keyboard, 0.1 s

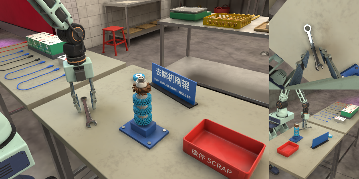R -215 436 668, 0 100 0, 94 0 35, 45. Base. Camera 468, -3 49 87, 100 6 0

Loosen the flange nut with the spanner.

> f2
